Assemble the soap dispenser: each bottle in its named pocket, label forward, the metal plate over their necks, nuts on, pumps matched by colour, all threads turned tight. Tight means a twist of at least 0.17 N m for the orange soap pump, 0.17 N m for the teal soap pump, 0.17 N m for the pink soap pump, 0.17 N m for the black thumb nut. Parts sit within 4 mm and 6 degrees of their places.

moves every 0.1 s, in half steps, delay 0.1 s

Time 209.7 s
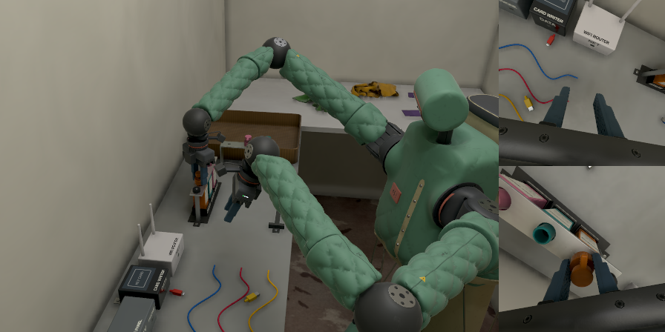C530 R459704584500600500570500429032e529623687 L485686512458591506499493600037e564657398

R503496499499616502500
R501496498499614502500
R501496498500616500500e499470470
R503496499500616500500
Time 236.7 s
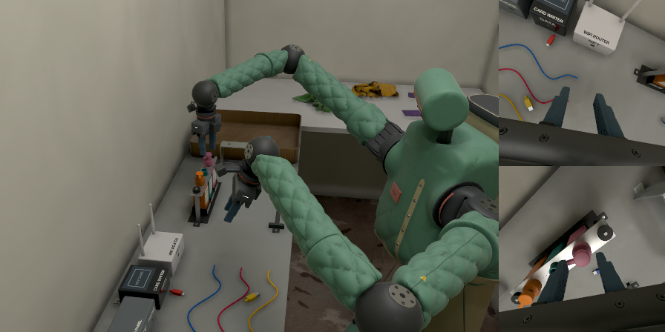C530 R464693616500600500547500588042e546637713 L485686512458591506499493600037e564657398

R504496500500388500500
R503498499500392500500
R503496497500410500500e485512494
R503498497500434500500
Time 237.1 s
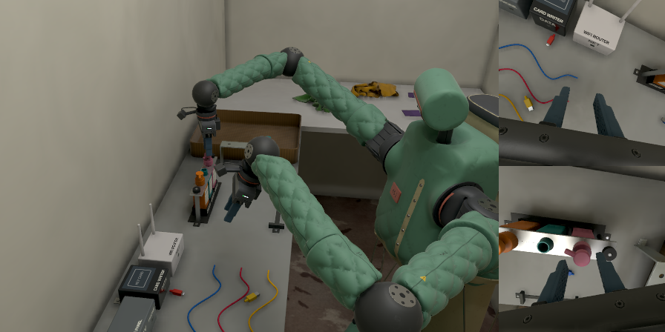C530 R464693616500600500478500598042e545640714 L485686512458591506499493600037e564657398

R503512499500464500500
R503524499
R503536499
R503540499
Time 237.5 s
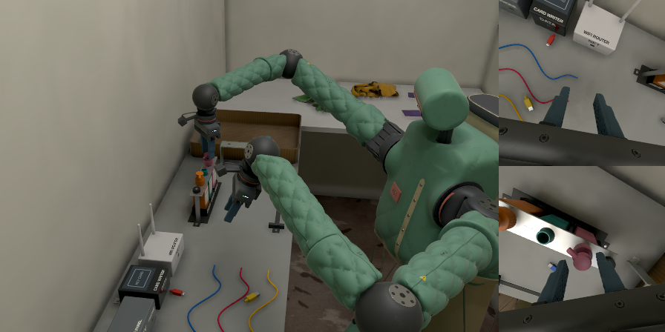C530 R464697616500600500449500586042e545642714 L485686512458591506499493600037e564657398

R503534499
R503520499
R503506499
R503500499500500500485
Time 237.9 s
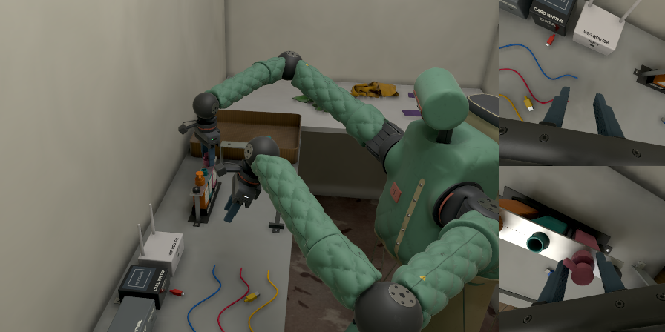C530 R464704616500600500449500586042e544644714 L485686512458591506499493600037e564657398

hold
R503496499
hold
R503496499500504500500
R503496499500524500493e488504491
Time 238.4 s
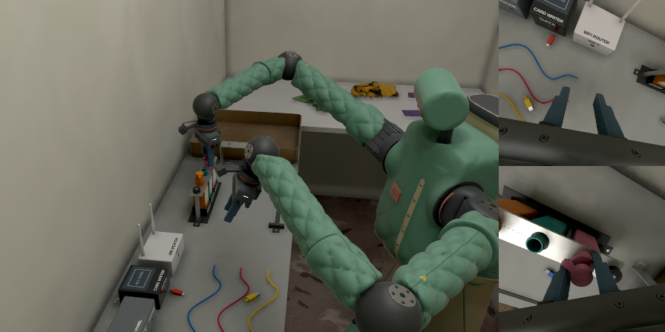C530 R464704616500600500449500586032e544644715 L485686512458591506499493600037e564657398

R503496499500548500504
R503496499500578500500
R503496499502600501500e493488491
R503496499502608501500
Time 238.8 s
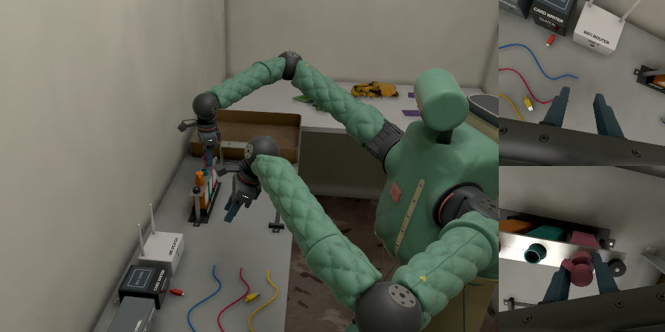C530 R464704616500600500473500596032e545644714 L485686512458591506499493600037e564657398

R503496499502612501500
R503496499502614501500e492486488
R503496499500614500500
R503498499500614500500
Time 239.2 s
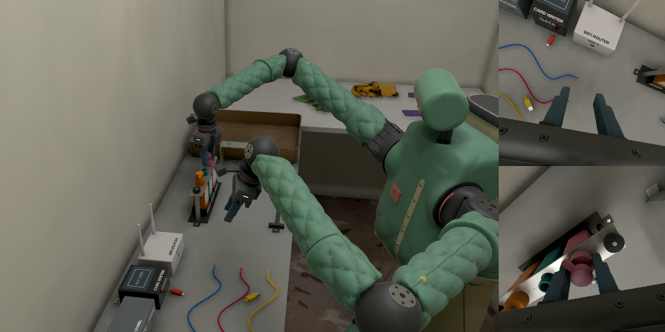C530 R464704616500600500558500581032e545641714 L485686512458591506499493600037e564657398

R503496499500614500500e491482486
R503496499500612500500
R504496500500612500500e491486486
R504496500500614500500
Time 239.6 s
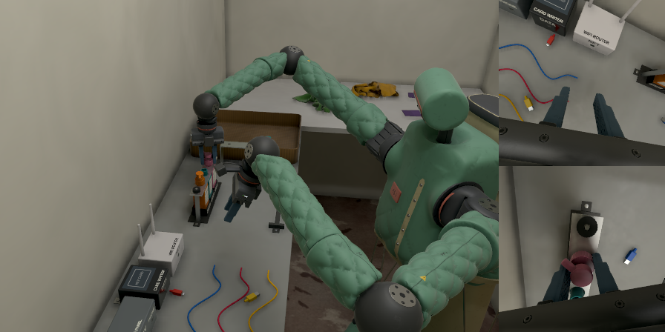C530 R464704616499600500598501522032e546638713 L485686512458591506499493600037e564657398

R503496499501610498500
R503496497501612498500e490480483
R503496497500612500500
R504496500500614500500
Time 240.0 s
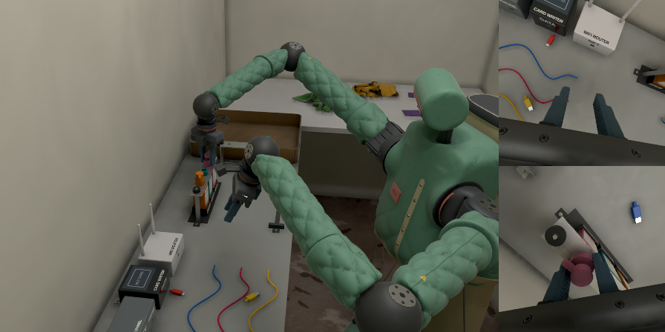C530 R464704616500600500576501435032e546634712 L485686512458591506499493600037e564657398

R504496500498612499500e493480484
R503496499498614499500
R503496499500614500500e491478479
R503496499500610500500
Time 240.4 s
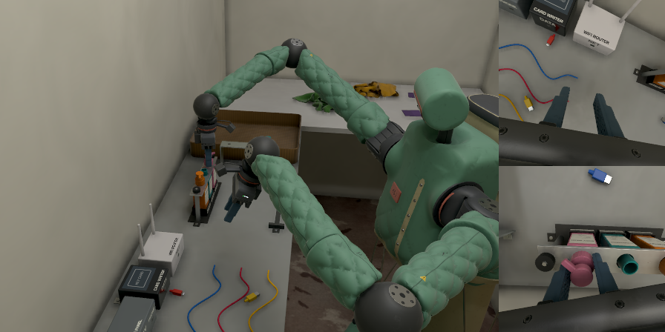C530 R464704616500600500503500400032e548629710 L485686512458591506499493600037e564657398

R503496499500592500500
R503496497498576499500
R503496497498556499500e490490487
R503496497500542500500
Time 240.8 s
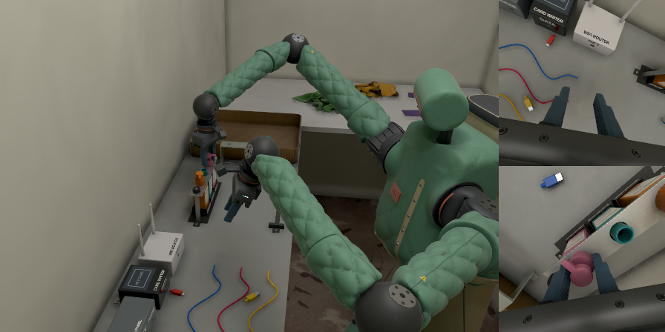C530 R464704616500600501443500418032e549624708 L485686512458591506499493600037e564657398

R503496499500522500500
hold
hold
hold
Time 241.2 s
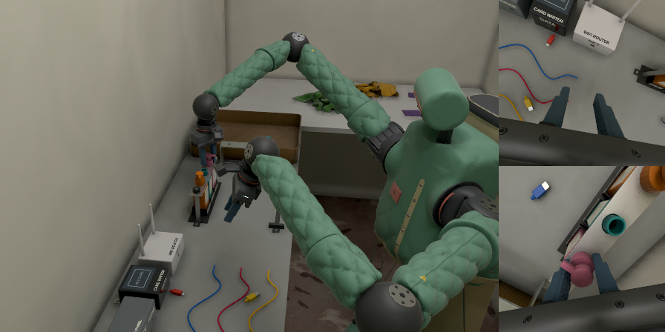C530 R464704616500600501426500433032e548623708 L485686512458591506499493600037e564657398

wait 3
R504494500
hold
hold
R504494500500504500512
hold
hold
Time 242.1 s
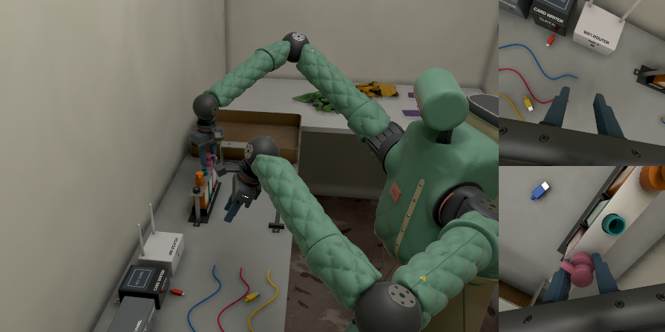C530 R464704616500600500425500433032e549623708 L485686512458591506499493600037e564657398

hold
hold
hold
R503492499
R503480499
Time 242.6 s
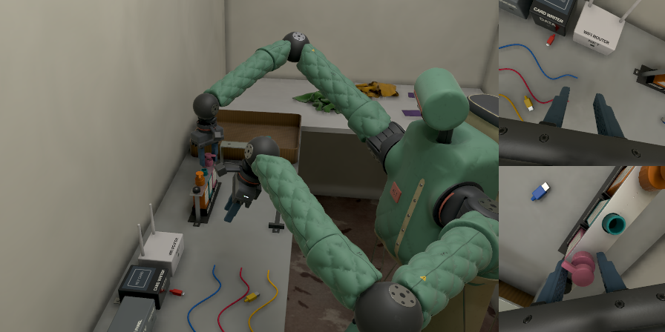C530 R464704616500600500424500434044e549623708 L485686512458591506499493600037e564657398

R503466499500500500511
R504452500
R506438502500498500500
R523440513500486500500
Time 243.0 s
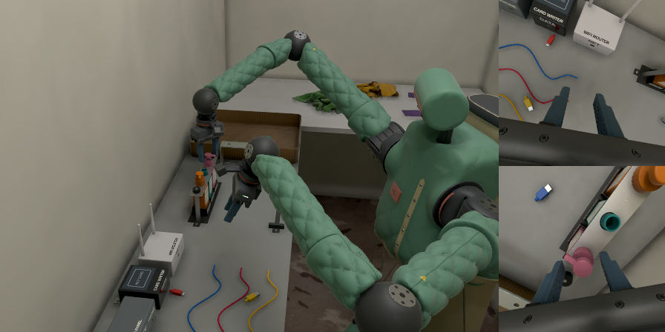C530 R464698617500600500424500434055e550621708 L485686512458591506499493600037e564657398

R546454529500468500500e529524535
R568472545500446500500e540552557
R582486554500426500500
R585496556500416500500
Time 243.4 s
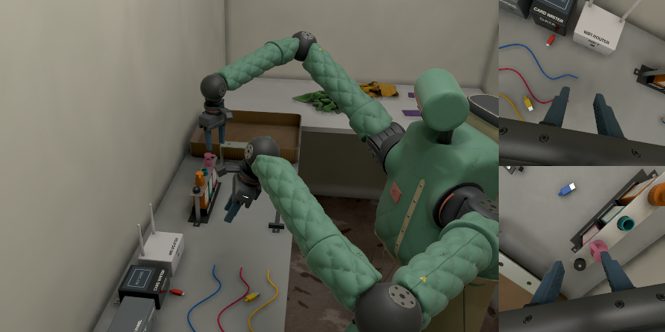C530 R473689622500600500441500419055e559626716 L485686512458591506499493600037e564657398

R587502556500414500500
R587504556500414500500
R589506557503412499500e549614556
R587508556503414499500e544622546
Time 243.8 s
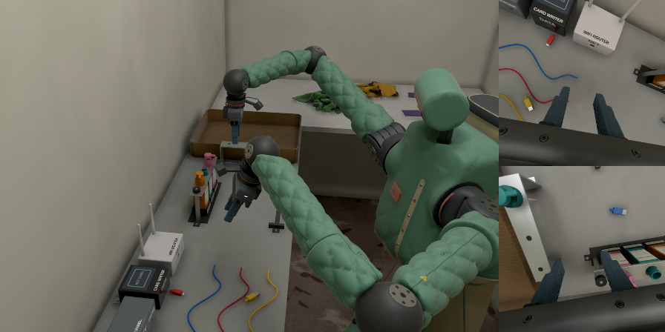C530 R491689635499600499501499400055e572647732 L485686512458591506499493600037e564657398

R587508556501414498500
R584508553501420498500
R577506550503432499500
R562504540503452499500
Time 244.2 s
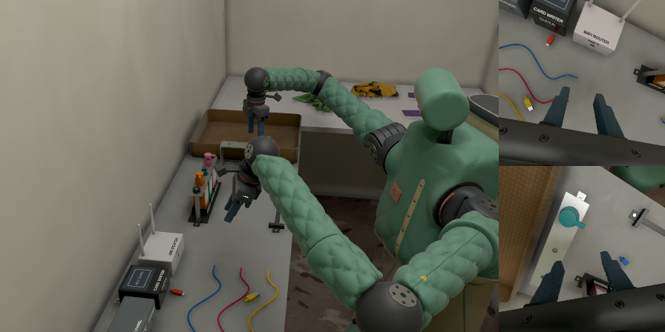C530 R509691647499600499559500419055e583676741 L485686512458591506499493600037e564657398

R546504529501474498500e524566505
R530500516e514528501
R518500509501498498500e510508502
Re504492501
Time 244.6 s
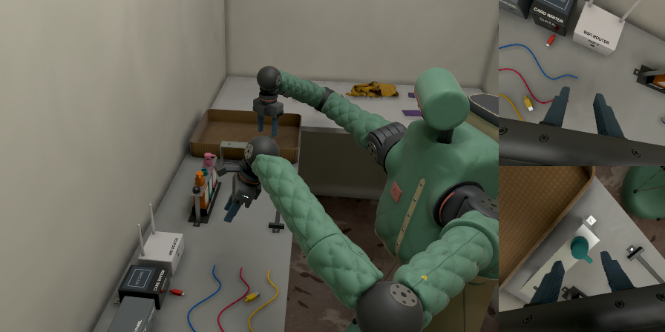C530 R519693654500600499576500435055e588693743 L485686512458591506499493600037e564657398

R504496500
hold
hold
R503498499
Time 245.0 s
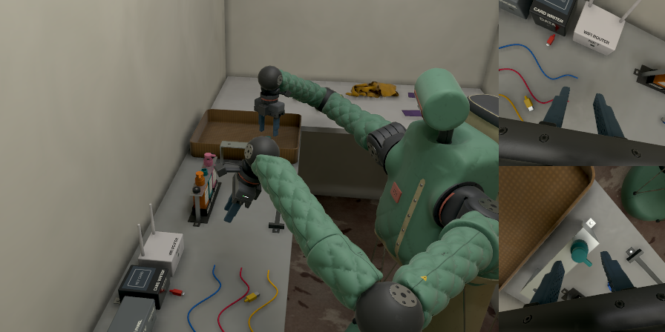C530 R519692654500600499576500435055e589693743 L485686512458591506499493600037e564657398

hold
hold
R503498497
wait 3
R503500499
R500504500
R499514504502498501500
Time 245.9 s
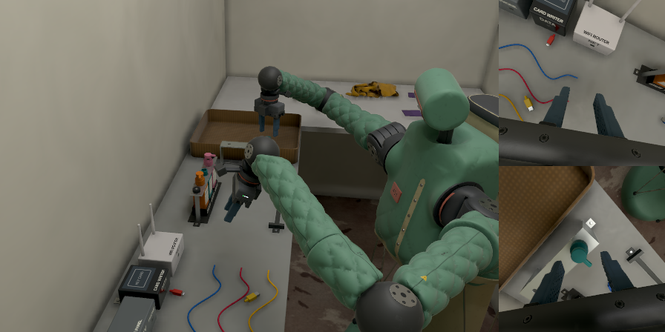C530 R519693654500600499576500435055e589694743 L485686512458591506499493600037e564657398

R498526506
R501538503
R503544499
R503538499
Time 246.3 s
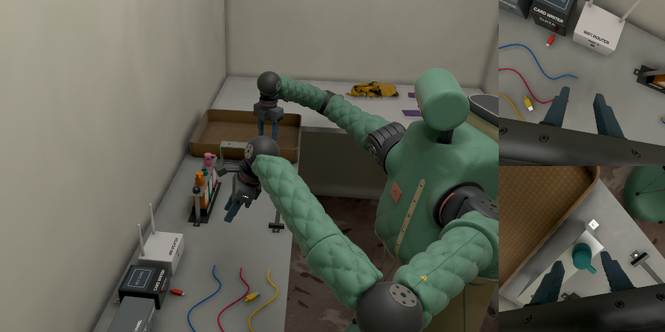C530 R519699655500600500576500435055e591698743 L485686512458591506499493600037e564657398

R503530499
R503516499
R503506499
R503500499
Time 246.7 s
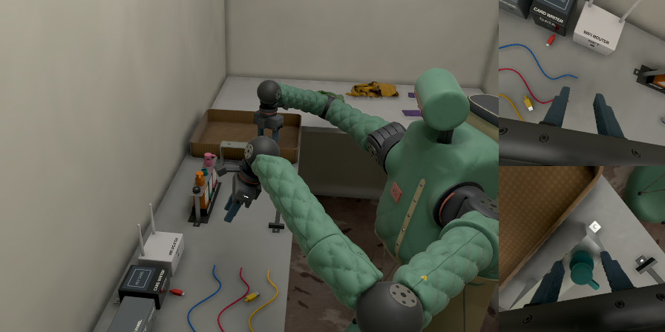C530 R519706655500600500576500435055e593702743 L485686512458591506499493600037e564657398

hold
hold
R503496499500500500460
R503496499500500500460
R503496499500500500460
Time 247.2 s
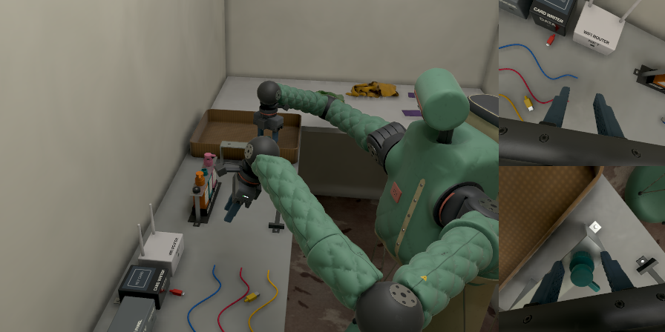C530 R519707655500600500576500435055e593703743 L485686512458591506499493600037e564657398

R503496499500500500460
R503496499500500500468
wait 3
R503494499
R503488499502498501500
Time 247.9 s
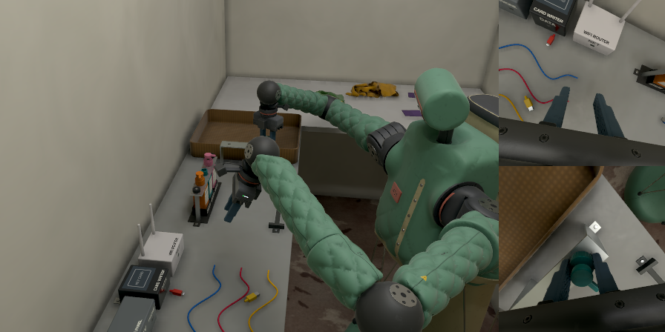C530 R519707655500600500576500435032e593703743 L485686512458591506499493600037e564657398

R503472499502496501500
R503456499500490500500
R503438497500478500500
R503428497500468500500
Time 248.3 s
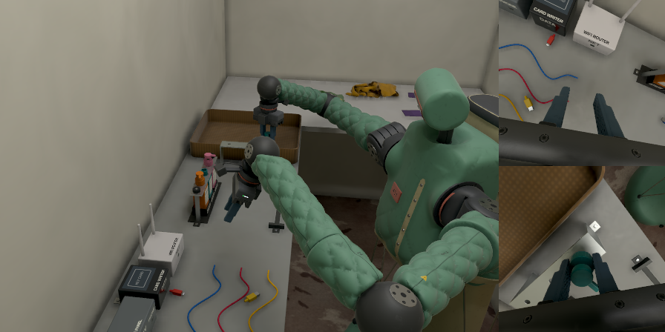C530 R519700655500600501580500440032e591700743 L485686512458591506499493600037e564657398

R503438499500470500500e488446502
R503454499500474500500e495452502
R503466499500476500500e494464500
R501468498500476500500e496466500 Le493504506
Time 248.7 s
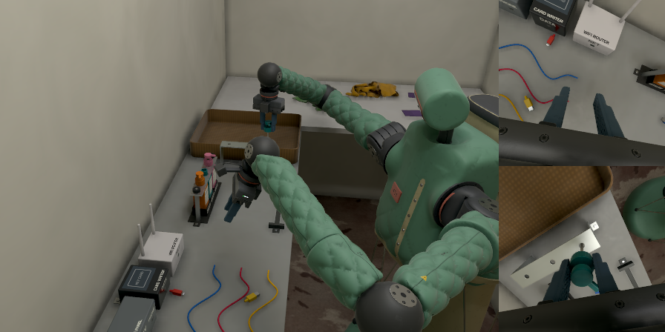C530 R519689655500600501590500457032e589690743 L485686512458591506499493600037e564657398

R503468499500478500500e495464502
R503476497500480500500e496474500
R503482497500484500500e494482500
R503486499500486500500e494486500
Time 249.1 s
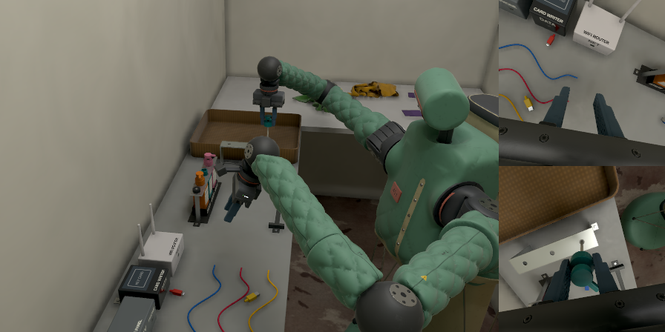C530 R519684655500600500596500473032e589685743 L485686512458591506499493600037e564657398

R503486499500486500500e496486499 Le494506504
R503486499500486500500e494488498
R503486499500486500500e496486499 Le496506505
R503484499500484500500e496484499
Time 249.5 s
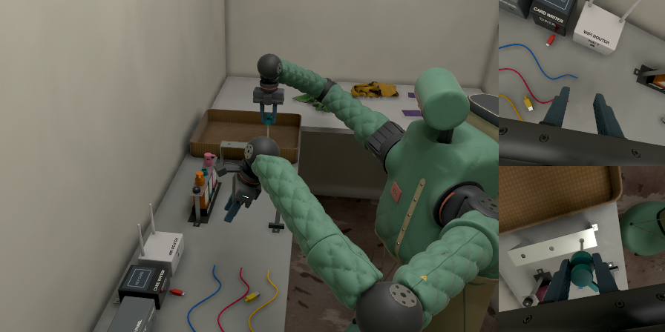C530 R519681655500600500599500483032e589683743 L485686512458591506499493600037e564657398

R500482496500480500500e491482496
R491476486501468503500e477476493
R480472475501456503500e460470486
R465470463500442500500e441460481
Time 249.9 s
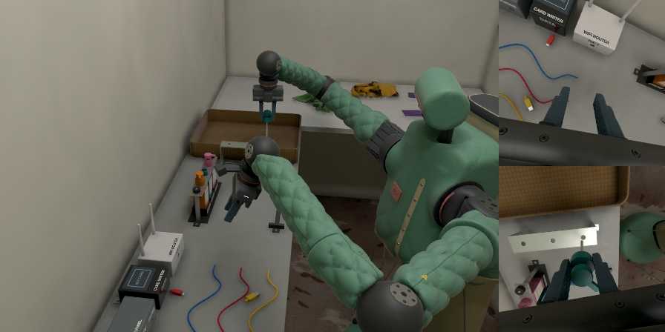C530 R517678654499600501600501503032e587680743 L485686512458591505499493600037e564657398

R455472452501432498500e431458474
R446472442500422500500e425446466
R441468438499416502500e431432464
R440468435499414502500e438418460
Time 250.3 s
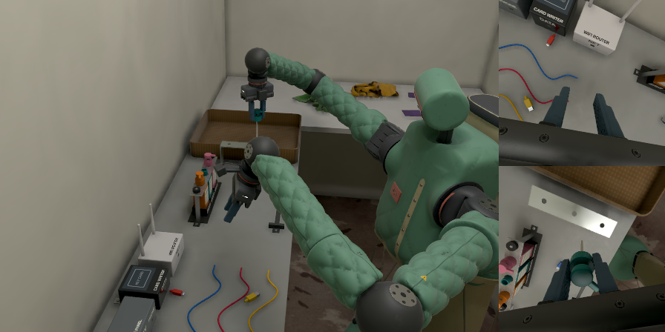C530 R506672643500600500585499553032e574670737 L485686512458591506499493600037e564657398

R440474435500412500500e446406457
R436482434500410500500e448408453
R434488433499408502500
R434498433499408502500e442432445
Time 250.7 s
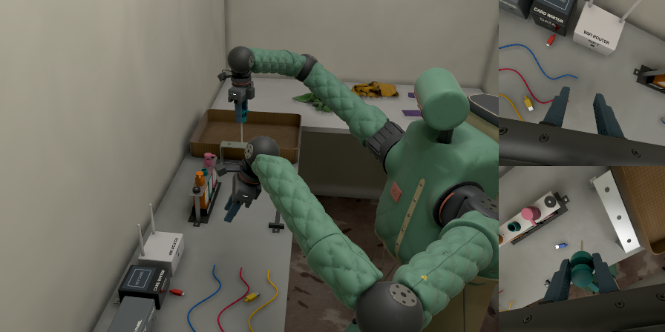C530 R492668629501600501535499594032e562651729 L485686512458591506499493600037e564657398

R432504432499406502500
R431506429499408502500
R433508430500408500500
R435510431500422500500
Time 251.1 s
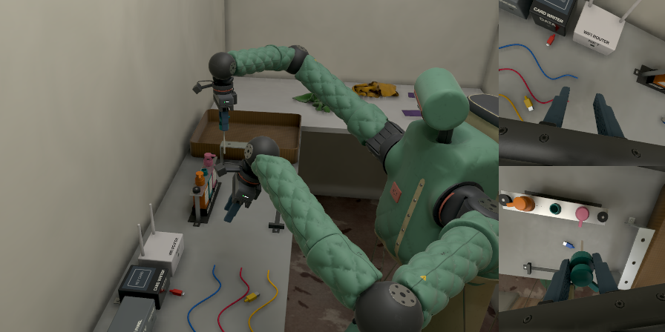C530 R477669614500600501467499594032e550639717 L485686512458591505499493600037e564657398

R440510435499440502500e443462432
R451508446499460502500e455466441
R466502461499482502500
R479500477499494502500
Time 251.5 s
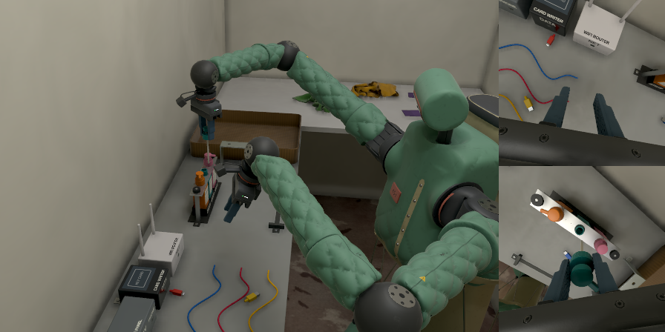C530 R464672602500600501433499574032e540631705 L485686512458591506499493600037e564657398

R489498489
R498498495500500500500
hold
hold
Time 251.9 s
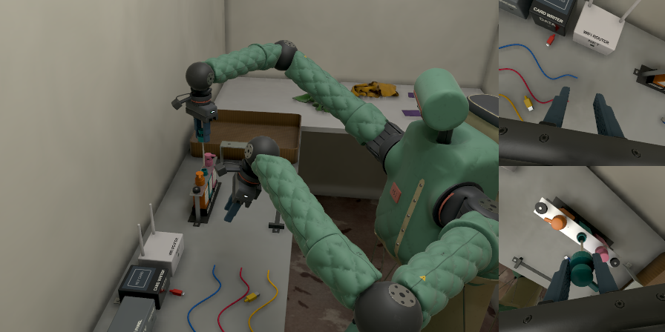C530 R462672600500600501432499573032e537629701 L485686512458591505499493600037e564657398

hold
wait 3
R504494500
hold
hold
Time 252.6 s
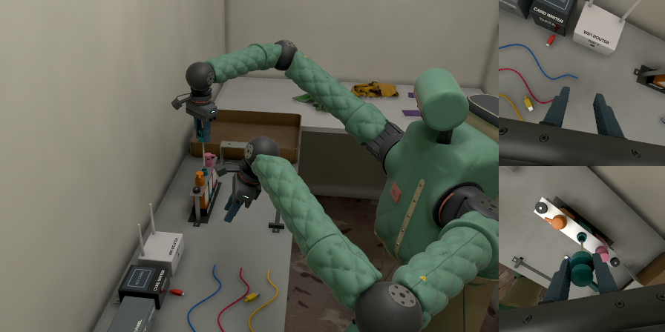C530 R462672600500600501432499574032e537629701 L485686512458591506499493600037e564657398

hold
R503500499
R501506498
R501520498
R501534498
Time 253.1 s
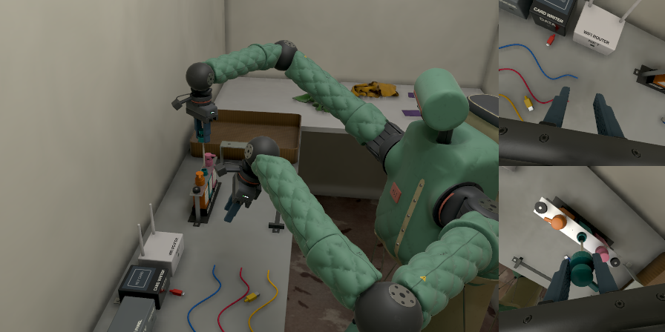C530 R462673600500600501432499574032e537630701 L485686512458591506499493600037e564657398

R501554498498500499500
R503570499
R503578499e482536501
R503574499e481534499
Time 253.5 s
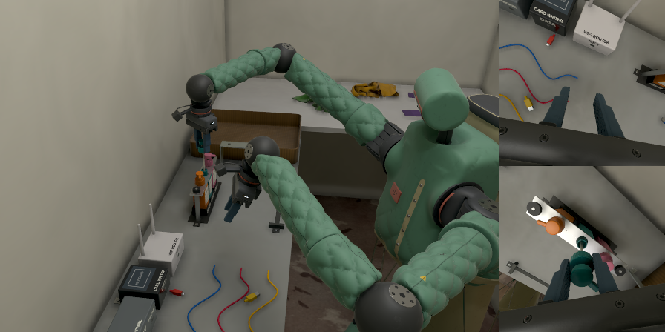C530 R462684600500600500432500574032e536633702 L485686512458591506499493600037e564657398

R503562499
R503548497e488506491
R503534499e492494488
R503524499e492490488
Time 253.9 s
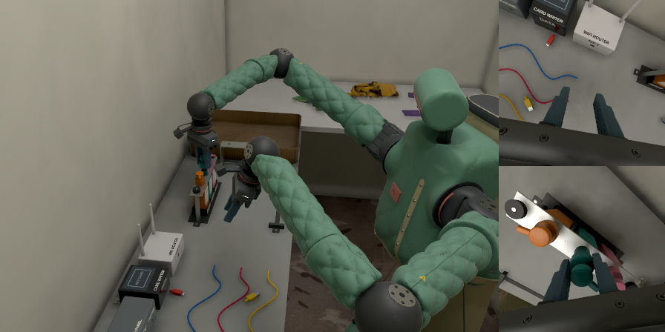C530 R462699600500600500432500574032e535638703 L485686512458591506499493600037e564657398

R503512499e491496490
R503506499e489500489
hold
hold
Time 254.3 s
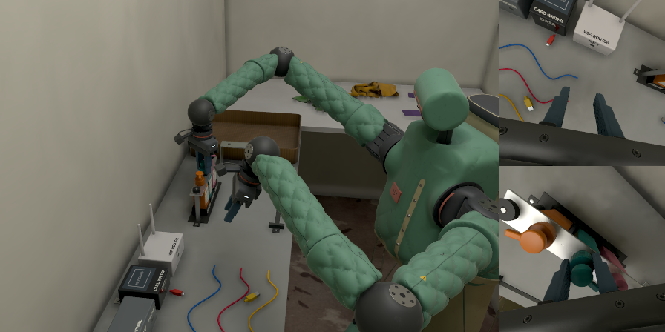C530 R462703600500600500432500574032e535636703 L485686512458591506499493600037e564657398

R503500499500524500500
R503500499500552500500
R503500499500582500500
R503500499500602500500e494486487
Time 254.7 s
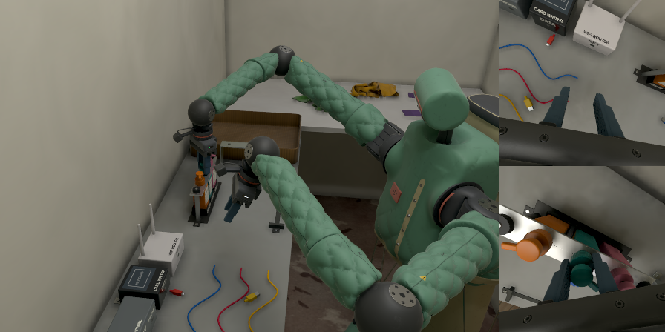C530 R462703600500600500453500588032e535635703 L485686512458591506499493600037e564657398

R503500499500614500500
R503500499500614500500
R503500499500614500500e494482483
R503500499500614500500
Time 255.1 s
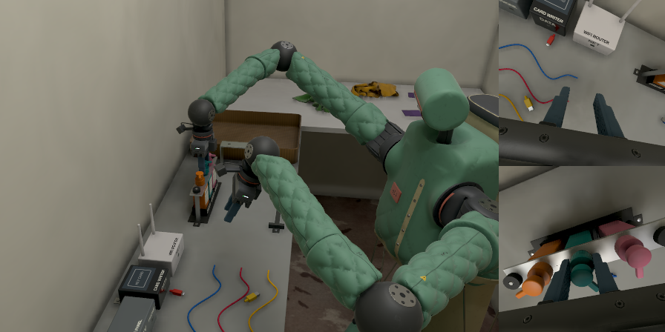C530 R462703600500600500532500595032e537630701 L485686512458591506499493600037e564657398

R503500499500616500500
R503500499500612500500e495478481
R503500499500614500500
R503500499500614500500
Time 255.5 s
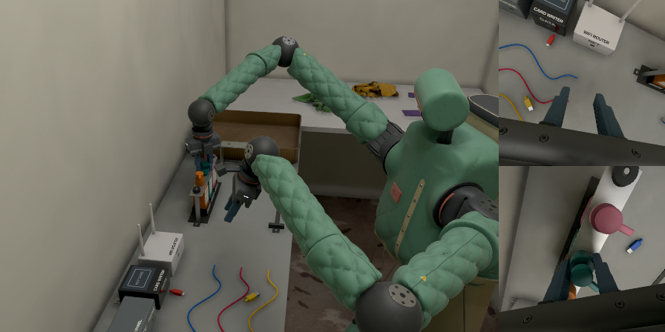C530 R462703600500600500592500539032e538625699 L485686512458591506499493600037e564657398

R503500499500616500500
R503500499500614500500e496474477
R503500499500616500500
R503500499500614500500
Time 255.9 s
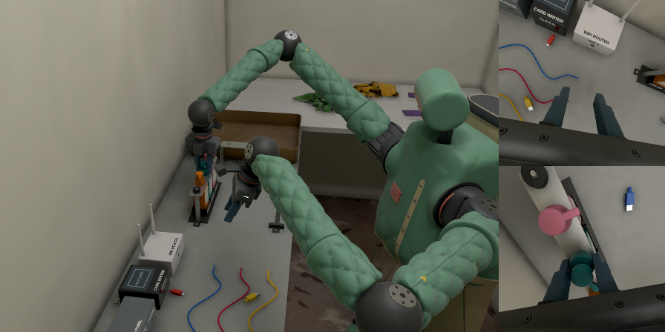C530 R462703600500600500594500466032e540619696 L485686512458591506499493600037e564657398

R503500499500614500500
R503498499500614500500
R503498499500616500500
R503498499500614500500
